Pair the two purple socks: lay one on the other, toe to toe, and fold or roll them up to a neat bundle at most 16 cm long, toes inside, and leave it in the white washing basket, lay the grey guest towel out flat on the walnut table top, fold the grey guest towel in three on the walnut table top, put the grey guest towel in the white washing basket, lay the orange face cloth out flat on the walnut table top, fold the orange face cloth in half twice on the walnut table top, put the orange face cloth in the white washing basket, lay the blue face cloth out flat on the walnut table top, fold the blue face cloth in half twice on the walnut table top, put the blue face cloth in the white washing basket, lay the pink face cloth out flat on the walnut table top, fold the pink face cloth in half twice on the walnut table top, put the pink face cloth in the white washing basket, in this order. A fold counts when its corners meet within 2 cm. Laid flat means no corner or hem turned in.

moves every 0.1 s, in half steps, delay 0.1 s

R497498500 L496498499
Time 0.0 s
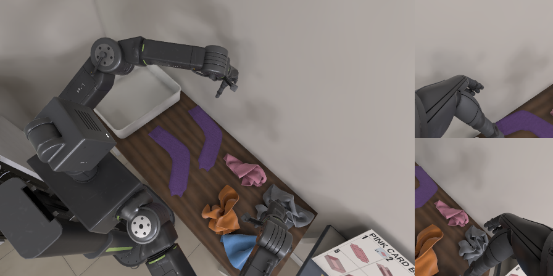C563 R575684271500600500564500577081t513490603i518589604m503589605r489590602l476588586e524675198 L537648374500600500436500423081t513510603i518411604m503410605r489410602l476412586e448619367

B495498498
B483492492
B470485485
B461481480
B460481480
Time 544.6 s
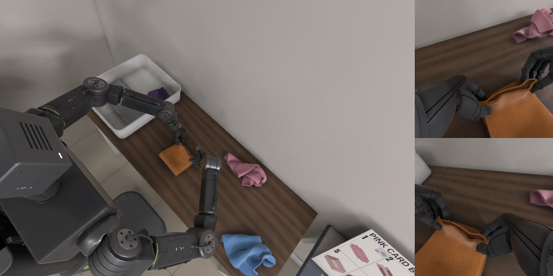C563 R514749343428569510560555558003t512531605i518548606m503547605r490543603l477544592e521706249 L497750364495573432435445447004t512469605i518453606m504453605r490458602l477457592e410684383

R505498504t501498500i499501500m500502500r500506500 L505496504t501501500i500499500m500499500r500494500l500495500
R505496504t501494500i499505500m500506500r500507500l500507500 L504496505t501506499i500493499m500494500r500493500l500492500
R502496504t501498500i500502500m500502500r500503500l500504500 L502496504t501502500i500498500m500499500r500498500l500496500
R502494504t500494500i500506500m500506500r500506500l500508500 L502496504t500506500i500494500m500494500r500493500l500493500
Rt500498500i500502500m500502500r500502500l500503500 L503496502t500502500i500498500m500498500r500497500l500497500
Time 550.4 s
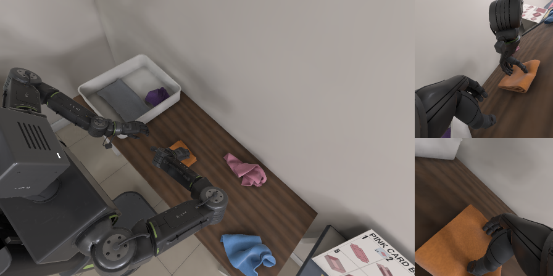C563 R497752344499600499572501569065t512501604i518578605m503578606r489578602l477578591e529680276 L453734363539591511412541475036t512485605i518437606m503437605r489436602l477435592e351674378

Rt500501501m501500500
R500502497499498502500 L498500496
R498502499499494502500e502490504 L495500494
R497502498500488500500e505486504 L488500489501500498500
R492502497500480500500 L481502486502500494500
R491502496499472502500 L474504481503500492500
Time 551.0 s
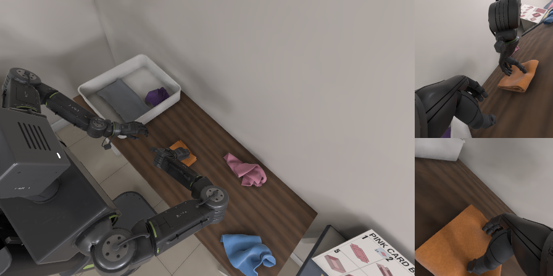C563 R496752344499600499566501575064t513502605i517578605m503578605r489578602l477578591e529678276 L450734361541590512413543475036t512485605i518437606m503437605r489436602l477435592e349674378

R489502494499468502500m500500499 L472504477502502491500
R488502496500468500500 L471506475502502491500
R489502494500468500500 L472506477502502491500
R489502494499466502500e509484492 L472508477503500492500
R488502496499466502500t500499500m501500501e509484492 L473506477503500492500
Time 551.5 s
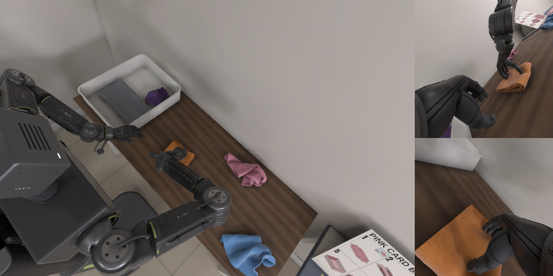C563 R494752344500600499548501588063t513502605i517578605m503578604r489578602l477578591e531676274 L445735357547588513416548477036t512485605i518437606m503437605r489436602l477435592e345673375

R488502496500466503500i501499500e508484493 L474508478503502492500
R486502495502466501500e506486495 L474508478502502491500
R486502495500466500500t499499499 L475508476502502491500
R486502495500468500500 L477508475502500491500
R486502495499468502500 L479508474502500491500
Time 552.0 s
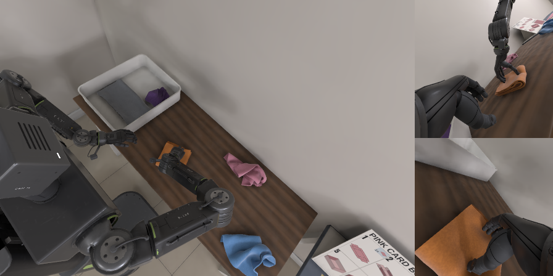C563 R492752344500600499525501597064t513502604i518578605m504577605r489578602l477578591e533672273 L439737352552584514419554478036t512485605i518437606m503437605r489436602l477435592e342673373

R486502495499466502500m500500501r501500500 L479510474502500491500
R486502495499466502500t500499500 L481510476502500491500
R486502495500466500500 L481510476503500492500
R486502495499468502500 L481512476504500491500
R486502495499466502500e500478510 L481512476503500490500
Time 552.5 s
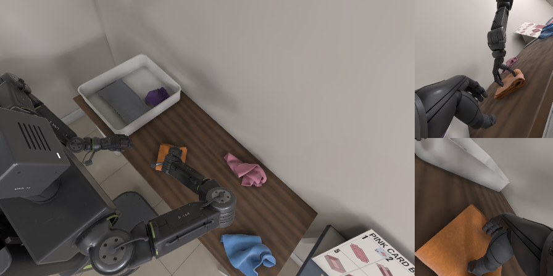C563 R489752343500600499498501600064t512501604i518578605m504577606r490578602l477578591e534669273 L435740346559579516423561480036t512485605i518437606m503437605r489436602l477435592e342676371

R485502494499466502500t500499501m500501500r499500500e498472516 L481512476502500491500
R485502494500466500500 L482514474502500491500
R483502492500468500500 L484514475502500491500
R485502494500468500500m500501500 L483514477503500492500
R483502492499466502500t501498500i500498501m500500499r500498500l499500500 L482514477503500492500
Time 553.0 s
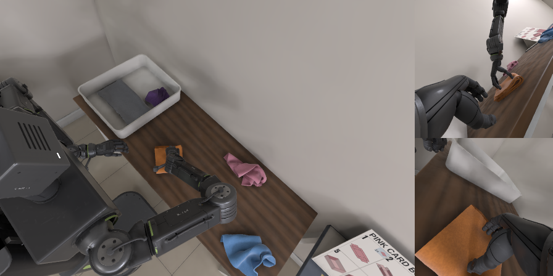C563 R486752342501600499476501597064t512501605i518577605m503577605r489578602l477578591e533664276 L432742342563575517427566480036t512485605i518437606m503437605r489436602l477435592e342680370

R485502494499466502500t501504500i500496500m500499499r500494500l500495501 L484514475503500492500
R483502492499466502500t501509500i500494500m500498500 L485514476502500491500
R483502492500466500500t501513500i500493500m500497500r500496500 L484514478502500491500
R483502492500466500500t500510500i500494500m500497501r500496500l499499499 L484514478502500491500
R482502494500466500500t500505500i500495500m500497501r500494500l499498499 L487514478502500491500
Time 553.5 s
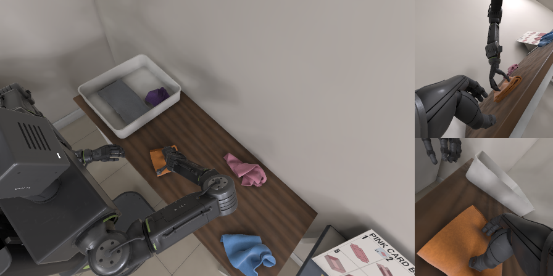C563 R483752341501600499452501588050t513510605i517572605m503573605r489572602l478570593e531657281 L428745337568571519432571481036t512485605i518437606m503437605r489436602l477435592e342684367

R482502494498464499500i500496500m500497501r500494500l499497499 L488514476503500492500
R480502493498462499500t500501499i500496500m500497500r500494500l500497498 L488514476503500492500e510524493
R482502491497462500500l500498499 L489516474503500492500
R480502490499462502500t500501500m501499500r500496500l500498500 L491516476502500491500
R480502490500464500500i501497500m501499500r500496500l500498500 L494516475500500493500
